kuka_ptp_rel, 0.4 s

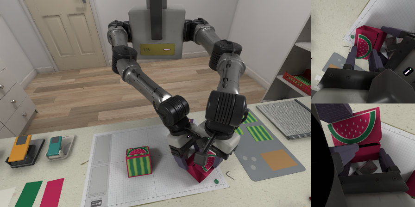R joints 90 -13 -105 31 103 -50 -1, 723 138 25, 38 36 -85, 69 -72 0, 75. L joints 91 11 -86 33 84 -87 -25, 749 187 77, 13 1 -99, -72 -69 -10, 34. Torso joints 183. Base. Camera 990 49 492, -75 -6 -66, -5 100 -3

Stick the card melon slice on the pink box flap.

R: GRIP(72.9)
L: GRIP(49.1)
